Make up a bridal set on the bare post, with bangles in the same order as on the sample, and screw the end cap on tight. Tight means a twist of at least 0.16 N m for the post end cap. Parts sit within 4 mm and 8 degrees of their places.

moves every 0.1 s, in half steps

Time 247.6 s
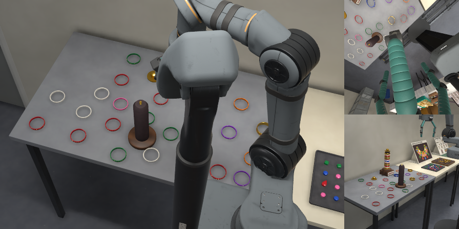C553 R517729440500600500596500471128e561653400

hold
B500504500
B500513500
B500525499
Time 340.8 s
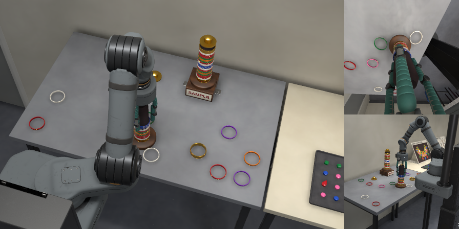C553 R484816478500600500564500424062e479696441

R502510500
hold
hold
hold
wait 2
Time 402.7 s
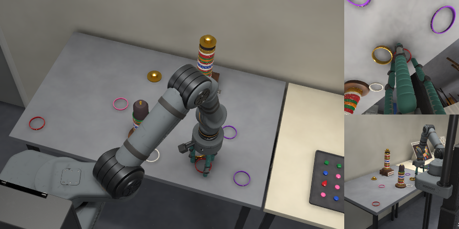C553 R538842449501600500592500461061e518714432

hold
hold
hold
R500500500500500500492
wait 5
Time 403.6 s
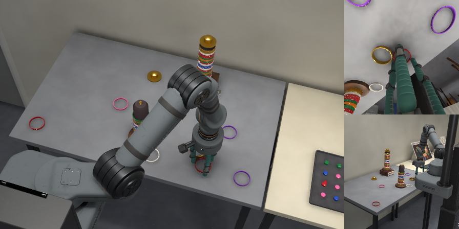C553 R538842449501600500592499461059e518714432

R500480500
R498454502e478468481
R487424506e461450474
R476402511
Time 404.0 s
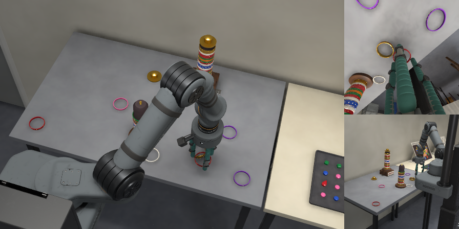C553 R537829450501600501592499461059e513708429

R463396517
R452402526
R441408530
R432414535
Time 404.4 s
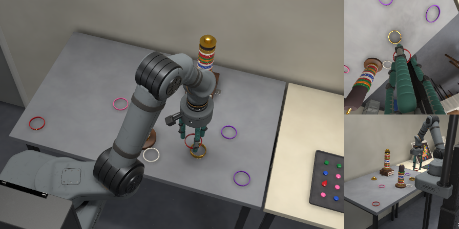C553 R526808456502600501592499461059e499694423

R428420538
R424426540
R417432543
R415436545
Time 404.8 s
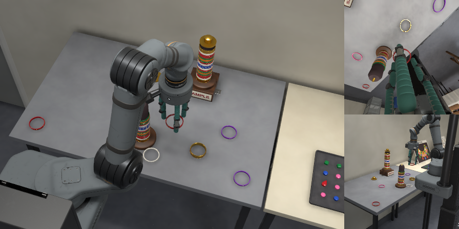C553 R510792464502600501592499461059e485687421

R413442546
R408450548499500504500
R408462548
R415476547
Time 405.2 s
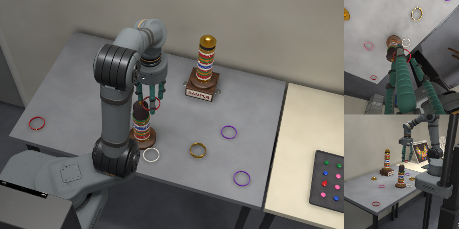C553 R491782474501600501592500461059e476685421

R439496534
R467510520
R487510506
hold
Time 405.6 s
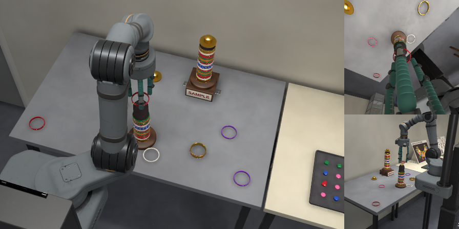C553 R484783478500600500592500461059e473685425

hold
hold
R501514504
R501530506
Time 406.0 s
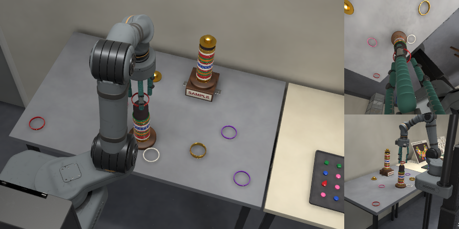C553 R484785478500600500592500461059e473685426

R501544504
R502550502
R500556498e513512524
R500558498e513516526
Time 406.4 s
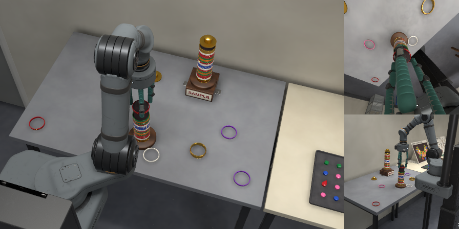C553 R484797479500600500592500461059e475687431

R500548500
R500532502500500500517
R500516502
R500508500
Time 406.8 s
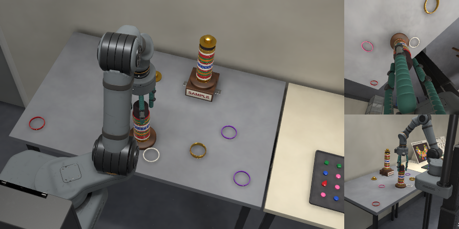C553 R484803479500600500592500461071e476689436

hold
hold
hold
R500482500
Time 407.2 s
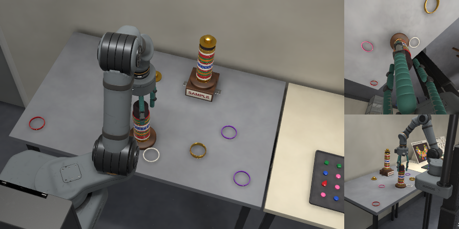C553 R484803479500600500592500461076e476689436

R500460500
R500436500
R494424501
R469438506
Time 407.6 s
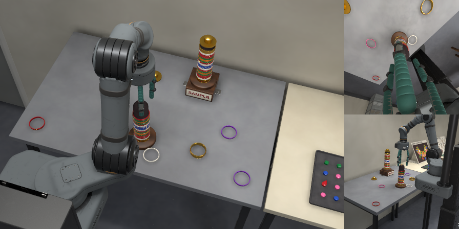C553 R483789479500600501592500461076e474686429

R440464510
R415492512
R401510514
R399522516
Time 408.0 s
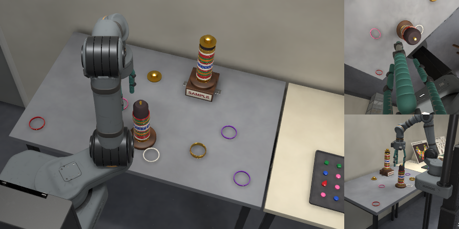C553 R464788482501600500592499461076e468685429

R399528516
R401532514
R401536514
R401538514
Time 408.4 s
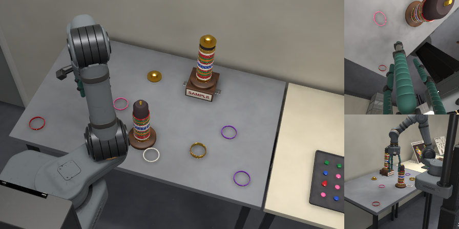C553 R443795485501600500592499461076e458686438

R403540515
R405542515
R405544515
R405544515e439528544
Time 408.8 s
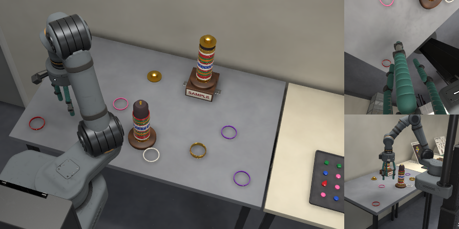C553 R422805488501600499592499461076e445690449

R407546515
R409550515
R409552515
R411554516
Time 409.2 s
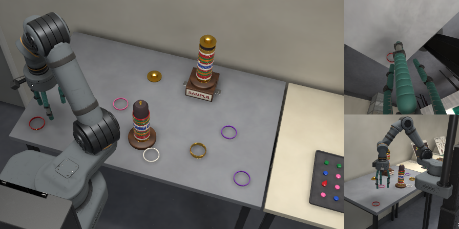C553 R402816491501600499592499461076e429697459

R413556514
R424560511
R436558511
R460546511
